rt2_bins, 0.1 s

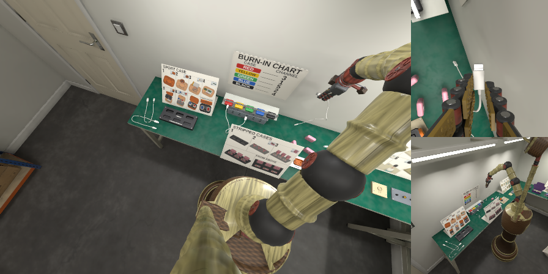R 754 -221 370, 29 -9 -95, 92 -24 31, 15. Base. Camera 34 208 1094, 33 13 -93, 35 -94 0

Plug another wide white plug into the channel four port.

0 130 130 146 129 124 123 240 128 128 128
